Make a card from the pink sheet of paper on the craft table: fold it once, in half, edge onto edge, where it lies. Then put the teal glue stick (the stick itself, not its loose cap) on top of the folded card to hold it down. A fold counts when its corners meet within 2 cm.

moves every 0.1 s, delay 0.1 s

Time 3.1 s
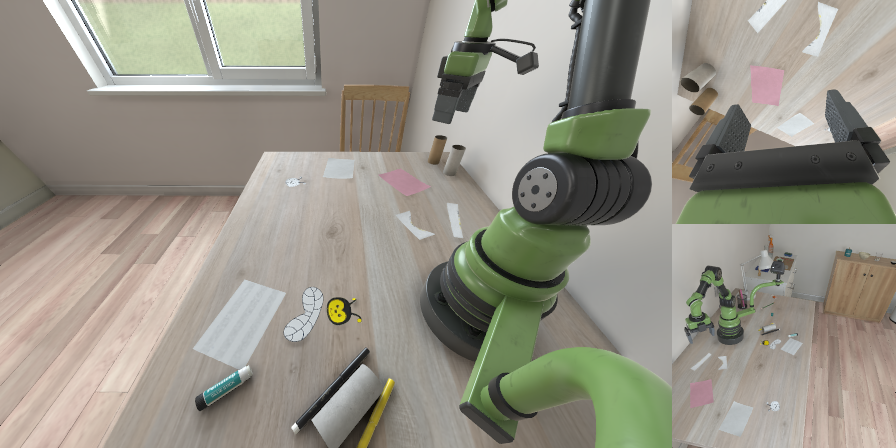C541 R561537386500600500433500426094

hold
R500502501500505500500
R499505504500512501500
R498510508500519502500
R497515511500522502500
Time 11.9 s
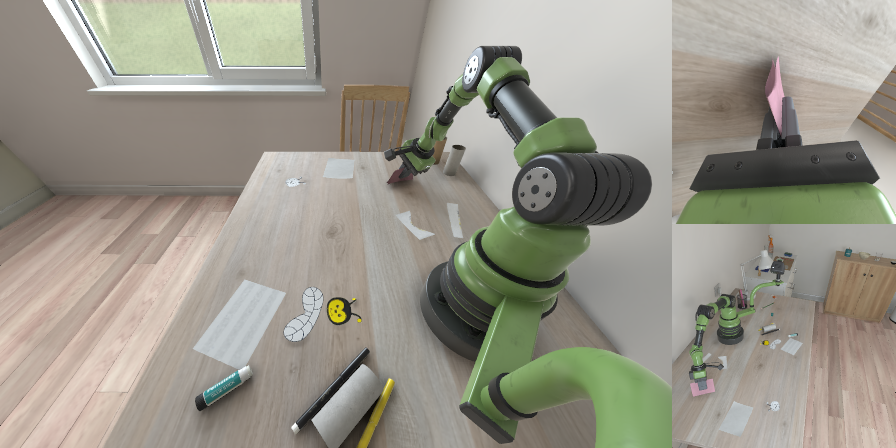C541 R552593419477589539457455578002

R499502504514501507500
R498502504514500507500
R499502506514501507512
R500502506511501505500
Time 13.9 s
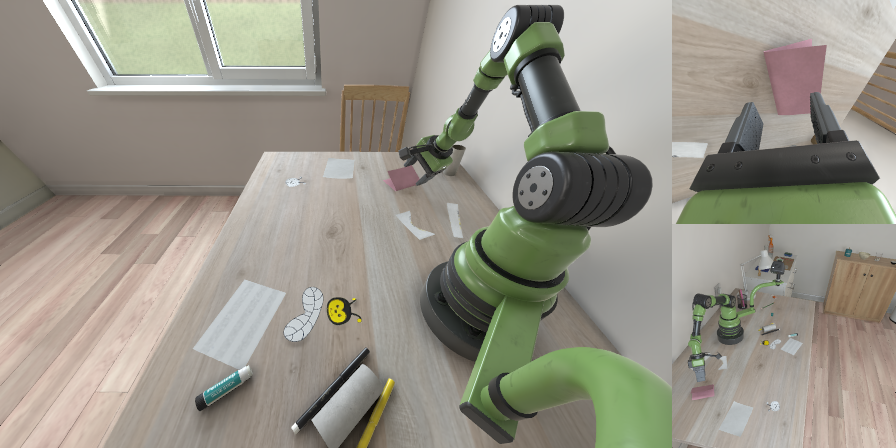C541 R558586409478589540457454578060

hold
hold
hold
R497496496496500498480
R495492493492500496500
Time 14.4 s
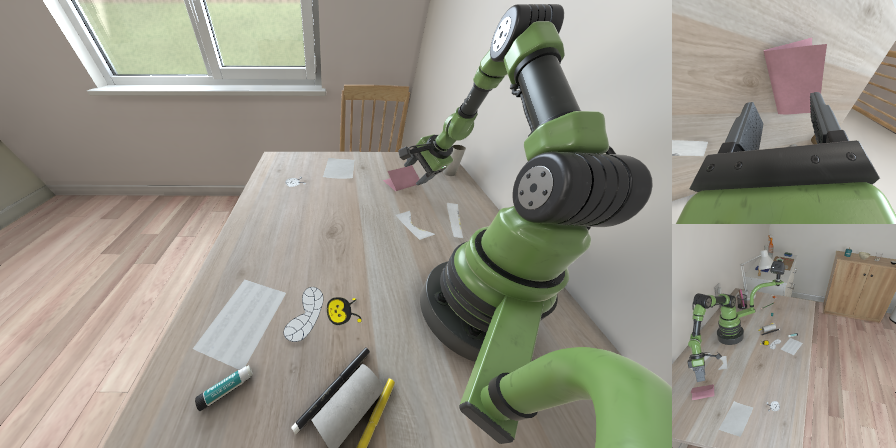C541 R558585409478589540457454578057

R494488490489500494500
R488487484486500492500
R477485475483500490500
R466486465480500489500
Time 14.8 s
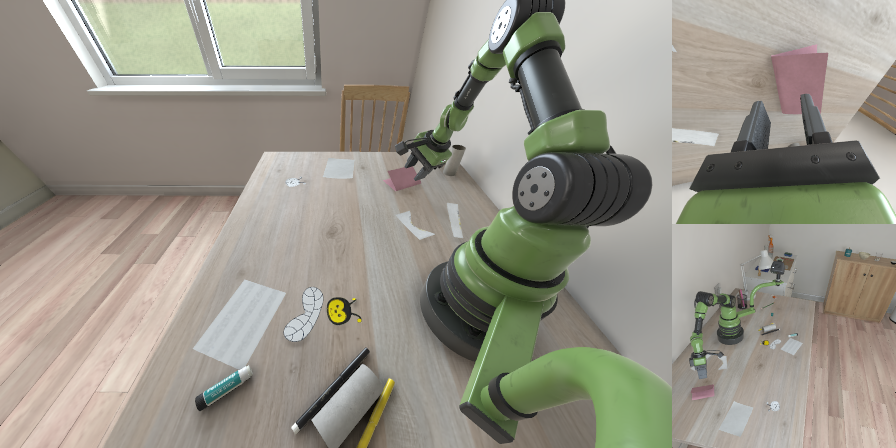C541 R553581404484595526453470583040

R457489458479501487500
R451493454481501488500
R446495454486500492500
R443497454492499497500
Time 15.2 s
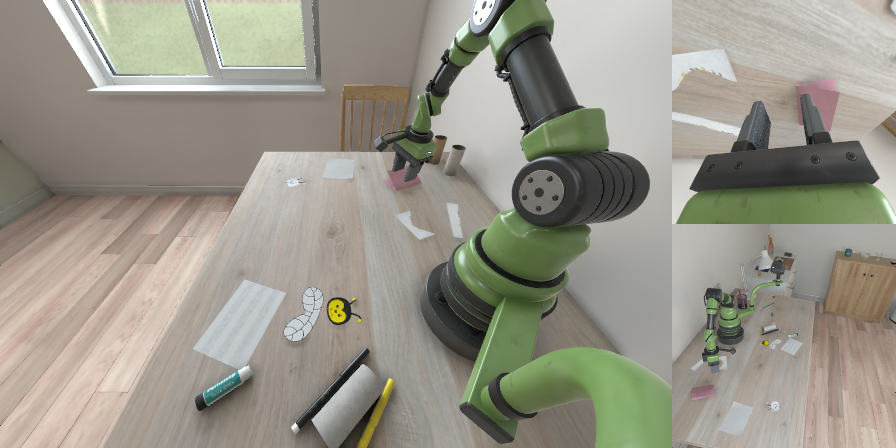C541 R538578390497600506452494587040

R441498455496499500500
R440500455497499502500
R441500454
R442501452498499503500
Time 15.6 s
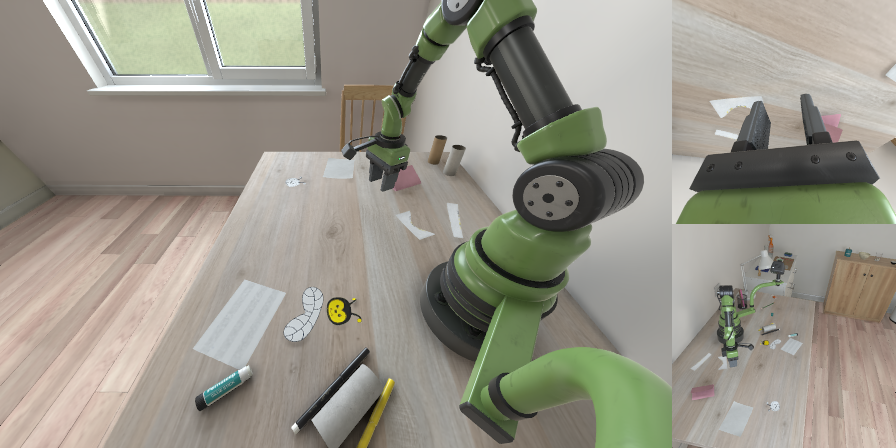C541 R522578378497600502451497587040

R444500450498499503500
R446500448497499503500
R449500445
R451501443497499502500
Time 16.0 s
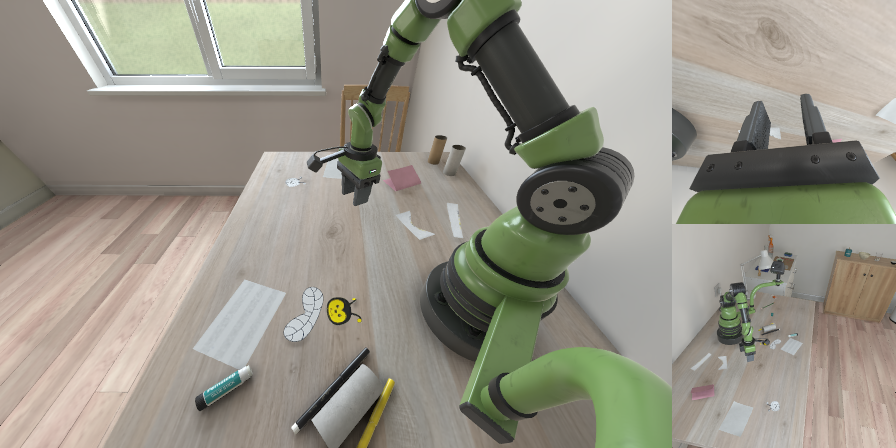C541 R502577360495600500450497586040

R454501441498499502500
R456501439498499502500
R459500437498499502500
R461500435497499503500
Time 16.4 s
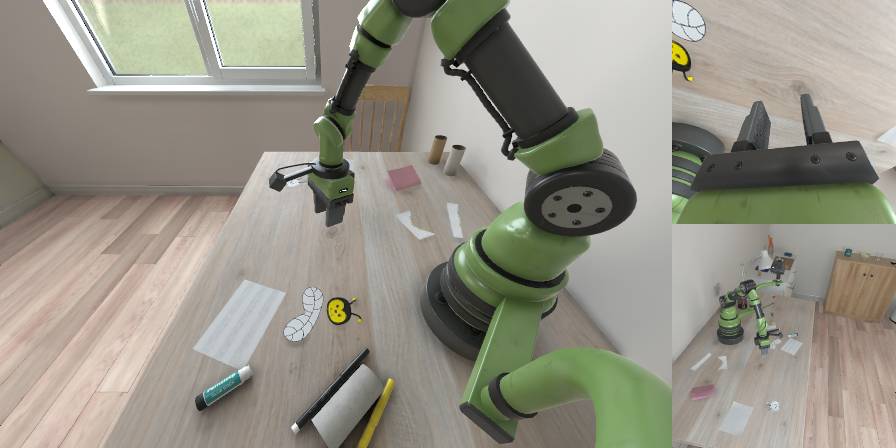C541 R489578343494600499449498586040

R464500434
R467501433497499503500
R470501431
R472501430497499502500
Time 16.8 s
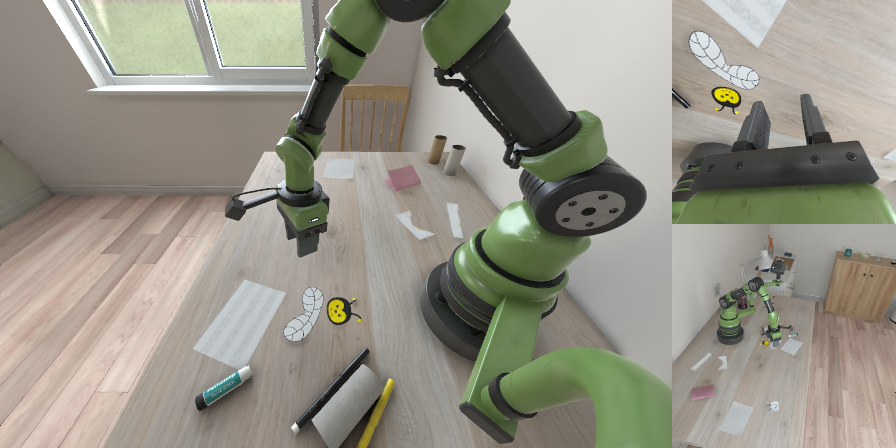C541 R476578320491600497448498585040

R473501429497499502500
R474501429497499502500
R474502429497499502500
R475505430497499502500
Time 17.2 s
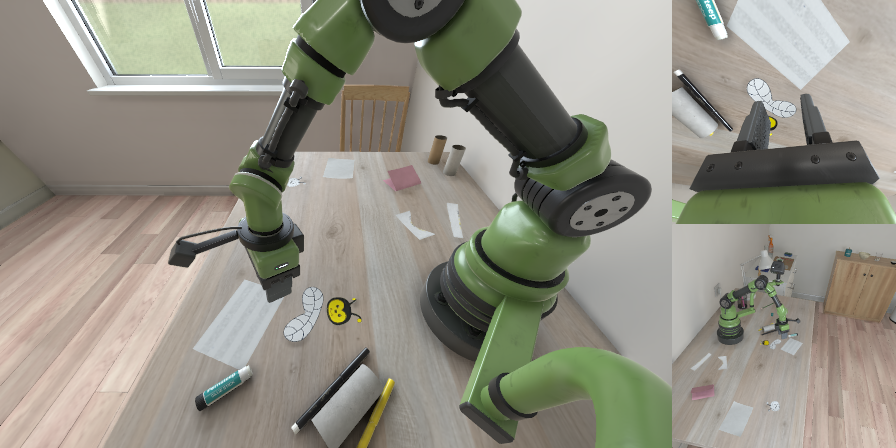C541 R468578300490599495447499585040

R475508432
R477512439498499502500
R482519452498498502500
R487522468
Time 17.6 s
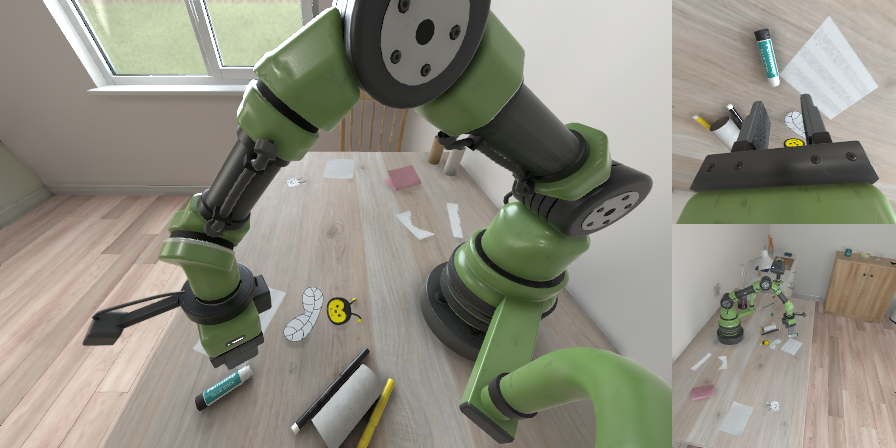C541 R461580279488599493446499584040

R492521482498499501500
R495515491498500501500
R498509496
hold
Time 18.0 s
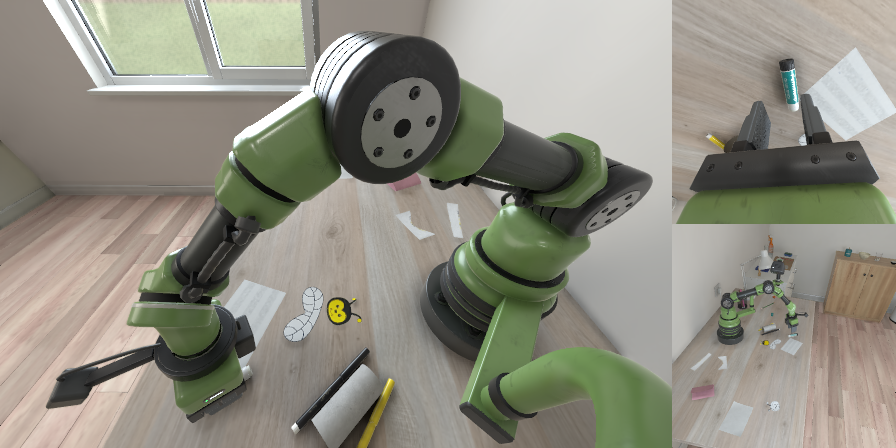C541 R458587273487599491445500584040

hold
hold
hold
R496506503500499500500
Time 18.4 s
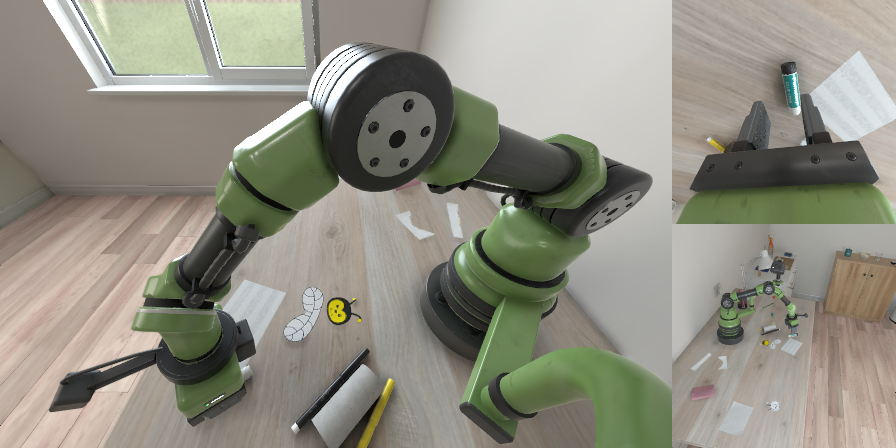C541 R458587273487599491445500584040

R492513505
R491523505500498500500
R492529503
R495527502
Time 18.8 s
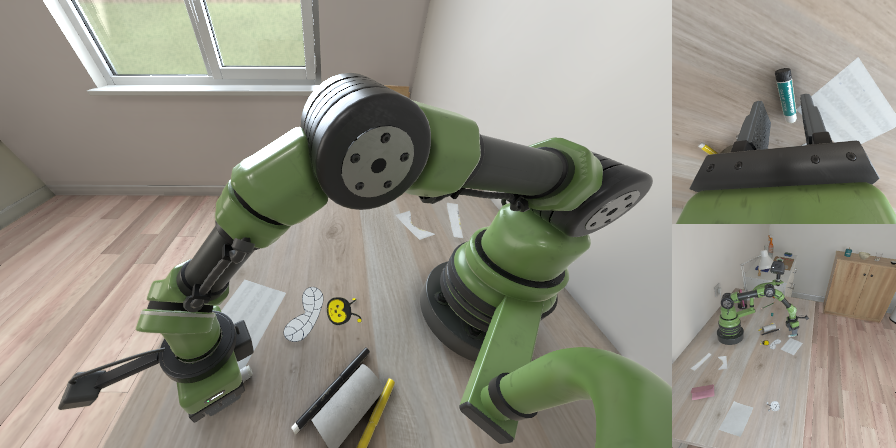C541 R455594274487599491444500583040

R497520501
hold
hold
hold
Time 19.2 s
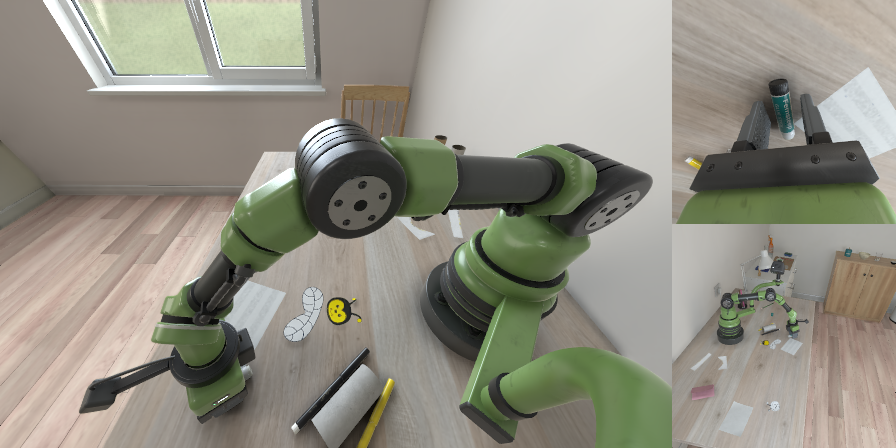C541 R455598274487599491443500582040

R500501500500500500475
hold
hold
hold
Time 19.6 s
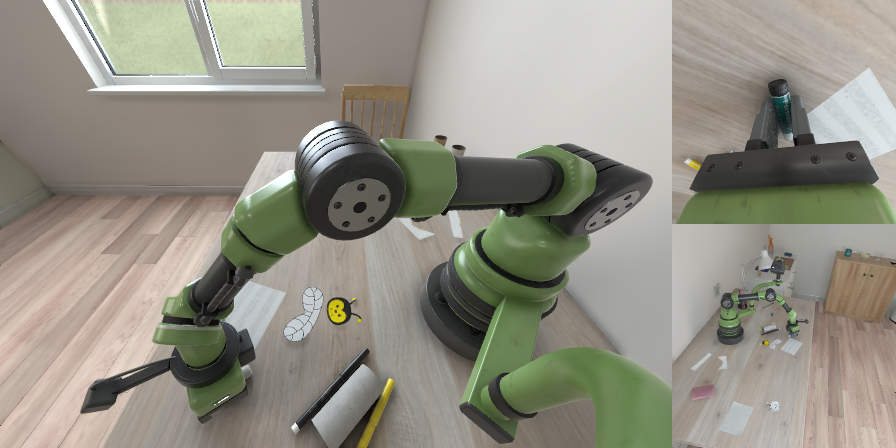C541 R455598274487599491443500582019

hold
R500500500500500500494
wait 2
R500493500
R501485501
R503471503500506500500
R505460508500512500500
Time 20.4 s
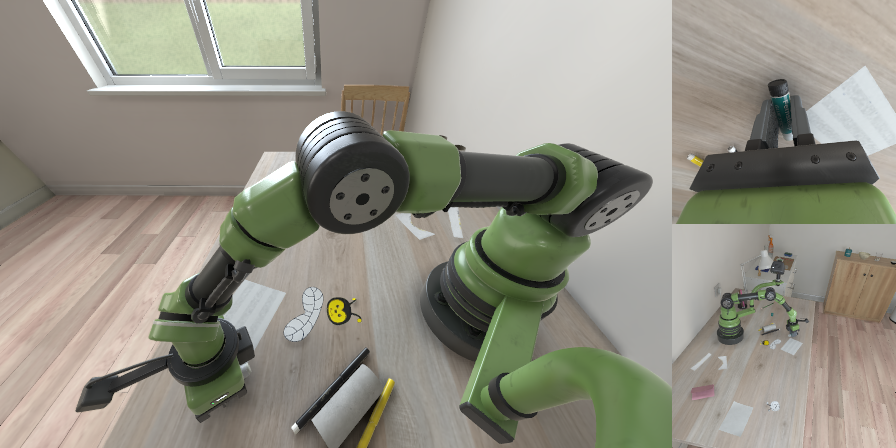C541 R455592275486599491446500584019

R512455520500516500500
R519458535500518500500
R525469550500519499500
R529480560500519499500
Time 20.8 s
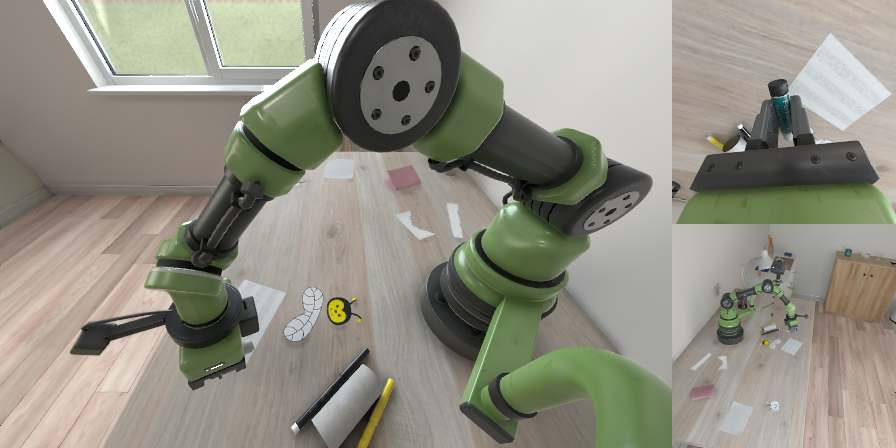C541 R461580286485599494464501593019

R531489566501519499500
R531494568501519500500
R531497569501519500500
R531499569500520500500
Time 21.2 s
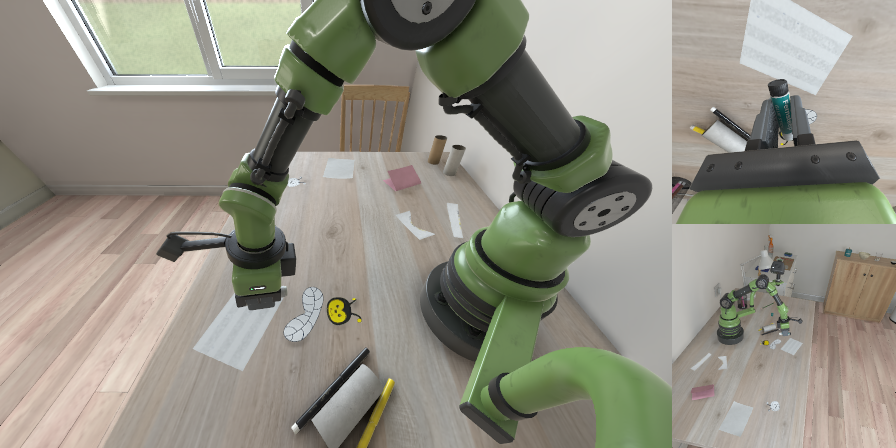C541 R470577305484599497481500598019

R532500570501520499500
R533501570501519499500
R534501569501519499500
R535501568501519500500
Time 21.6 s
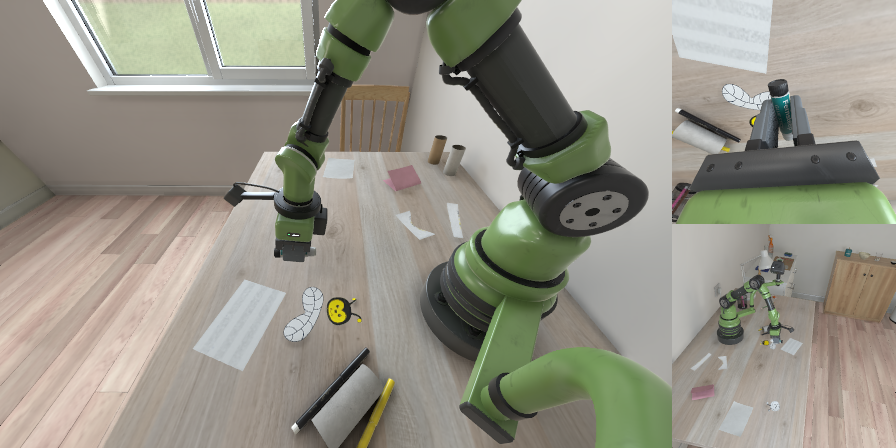C541 R481577330484599500506501600019

R537501567501519500500
R539501566501519500500
R541501565500519499500
R543501564500520499500
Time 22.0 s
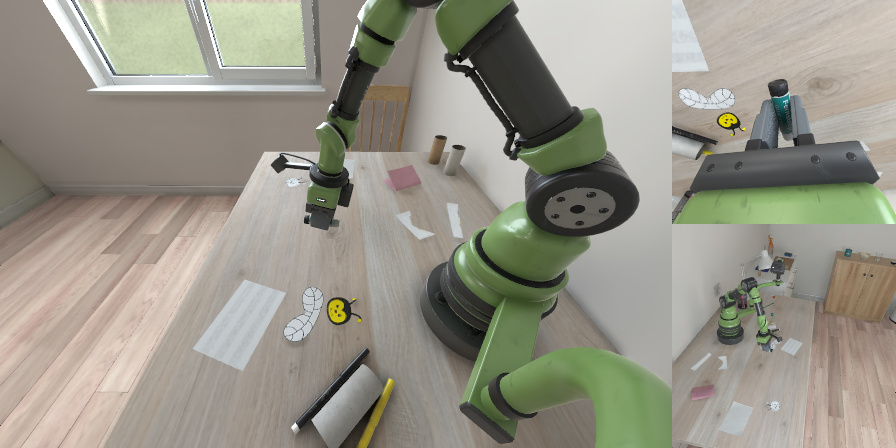C541 R492577348484599503524501597019

R545501563500520499500
R547501561501519499500
R549501560501519499500
R550501558501519500500
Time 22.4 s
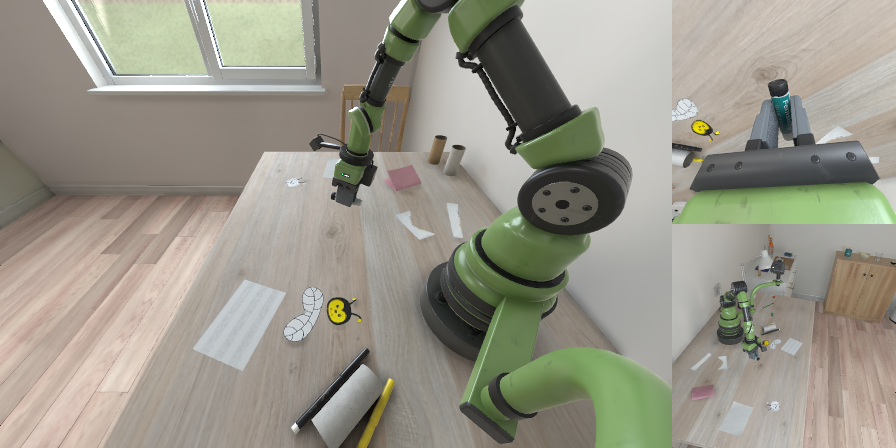C541 R508577370486599507547501588019

R552501557501519500500
R553501556501519500500
R554501556501519499500
R554501555500520499500
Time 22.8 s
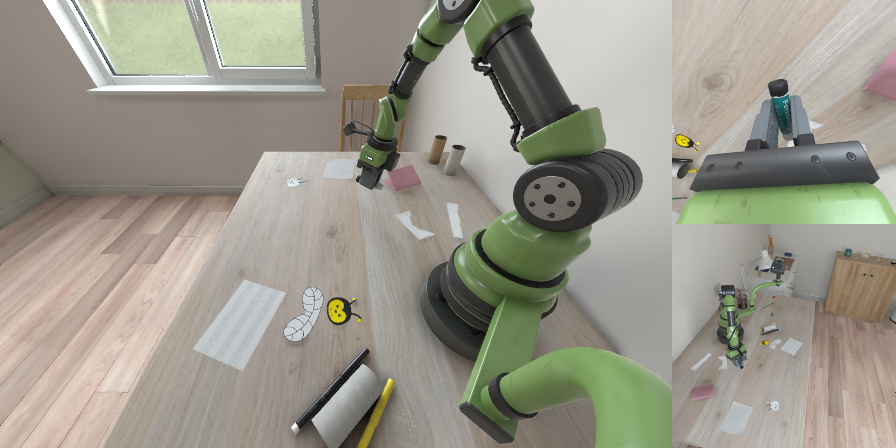C541 R523577386487599510562501578019

R555501554500520499500
R555502554500520499500
R554504553501519499500
R552506551501519499500
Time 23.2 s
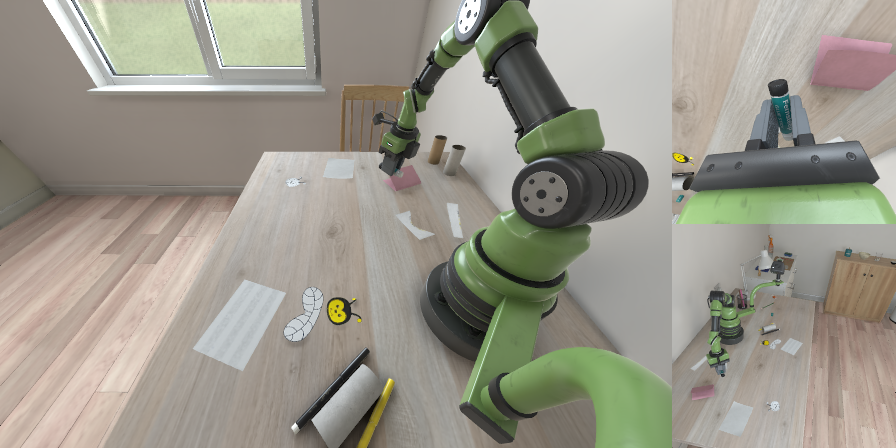C541 R540578403490599512578501563019

R544510544501519500500
R535514535501518500500
R522515523501513500500
R513514513
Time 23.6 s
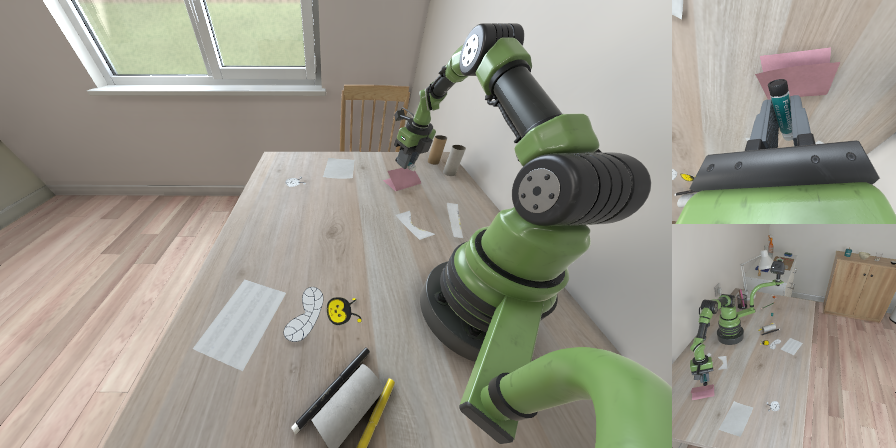C541 R552581415492599514589500546019

R506510506
hold
R500502501500501500500
hold
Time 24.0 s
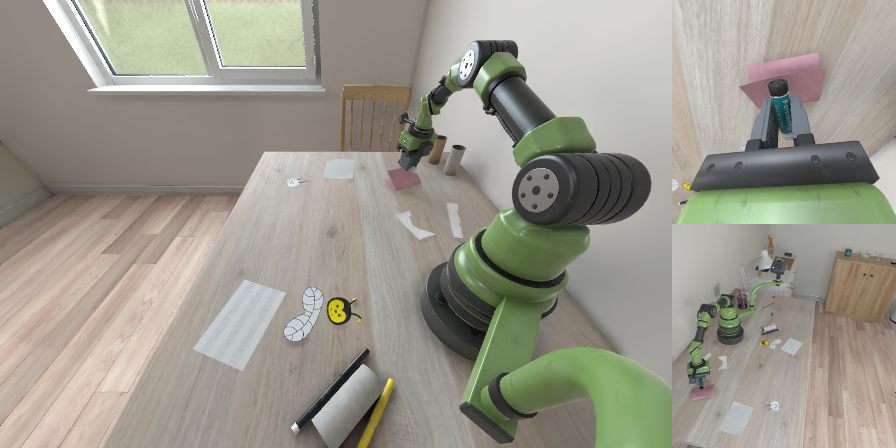C541 R554584416493599515590500544019

hold
R500500500
R500506501
R501515503
R500523505
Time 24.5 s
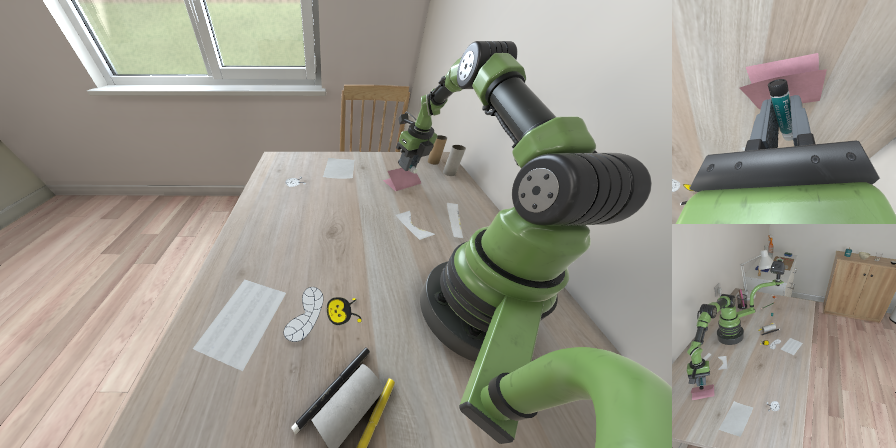C541 R554585417493599515590500543019

R498527507
R497527507
R497524506
R498519504
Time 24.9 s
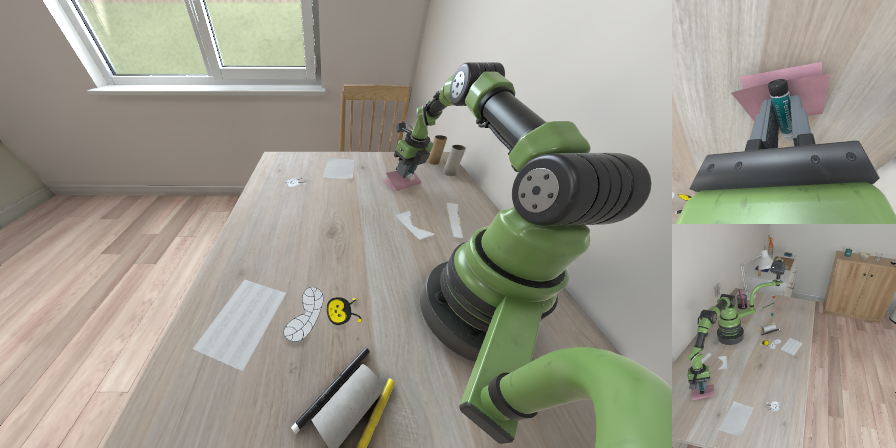C541 R553593419493599514590500544019

R499514503
hold
R500504501
hold
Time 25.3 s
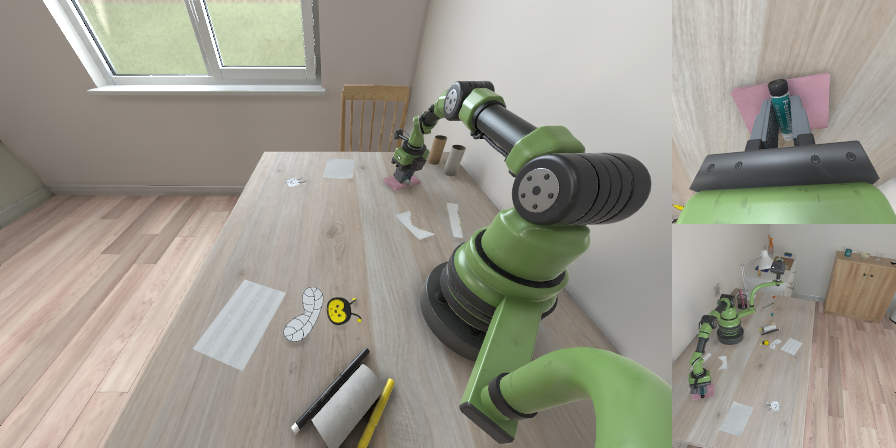C541 R553597420493599515590500544019

hold
hold
R500500500500500500510
R500500500500500500506
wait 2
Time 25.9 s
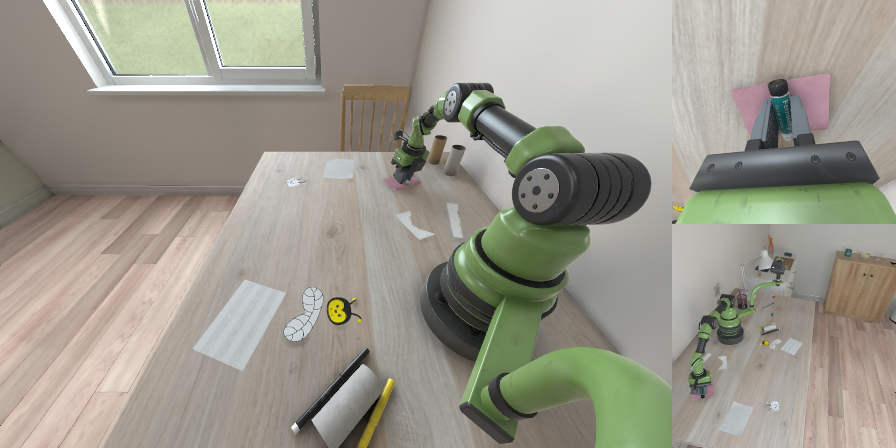C541 R553598420493599515590500544025

hold
hold
R500499500
R500495500
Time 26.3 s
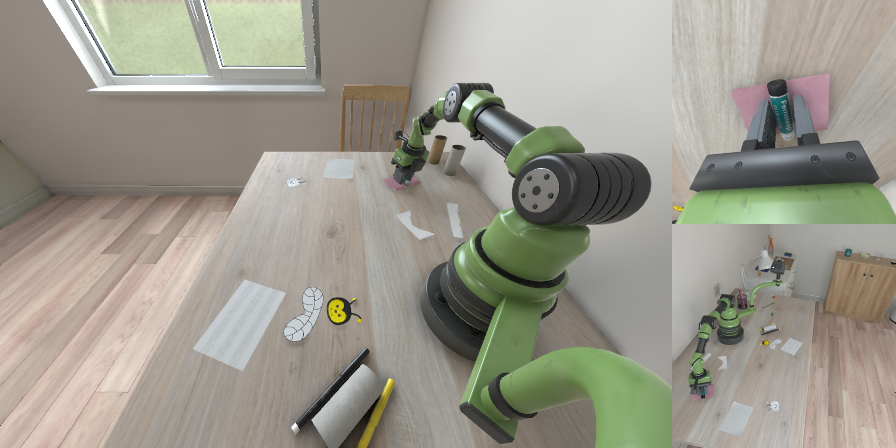C541 R553598420493599515590500544025

R500490500
R500482500
R500475499499500499525
R500466499496500498500
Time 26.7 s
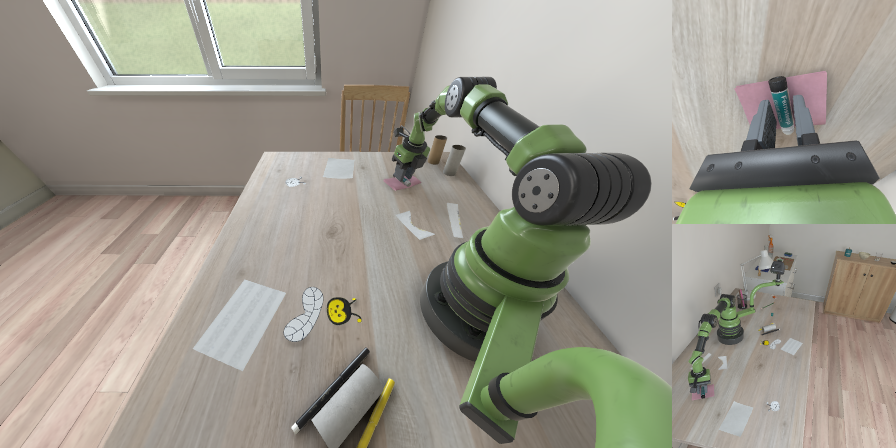C541 R553593420493599514590500544028

R500461498492500496540
R501461498489500495521
R501466498488501494500
R501477498
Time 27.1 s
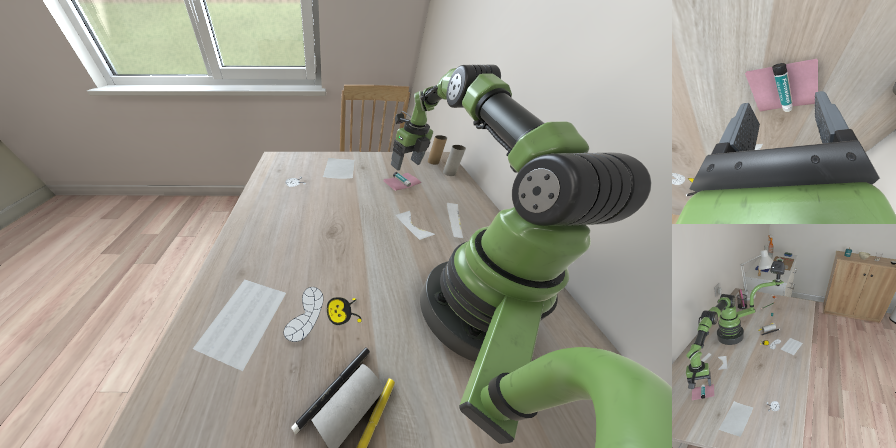C541 R553581419498600505590500544070

hold
R500496498498500499500
hold
hold
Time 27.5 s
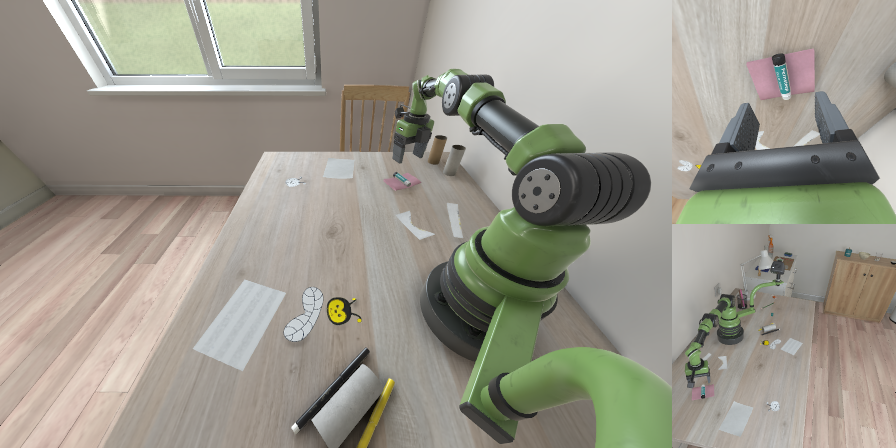C541 R553578419500600501590500543070

hold
hold
hold
hold
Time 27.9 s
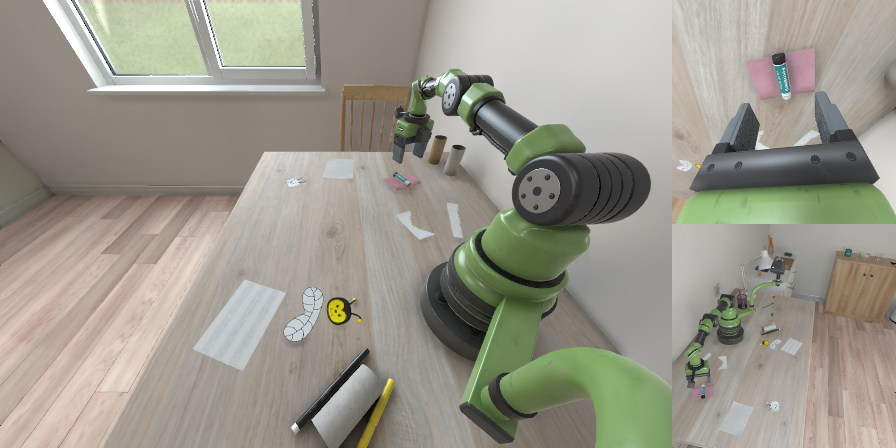C541 R553578419500600500590500543070

hold
hold
hold
hold
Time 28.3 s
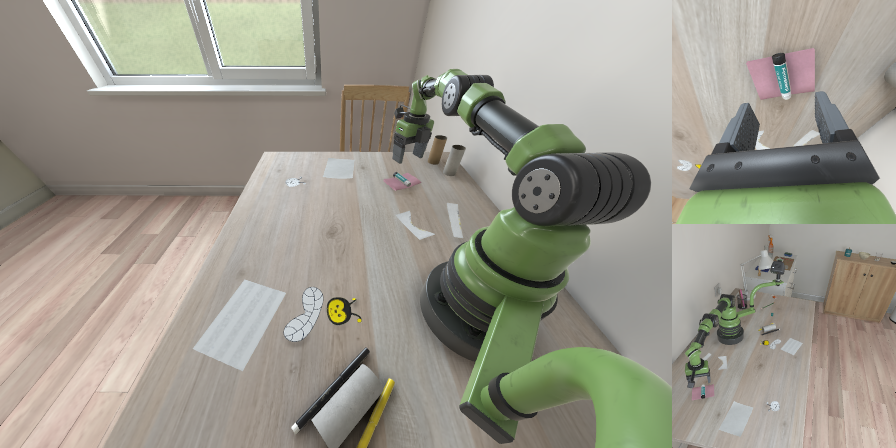C541 R553578419500600500590500543070

done
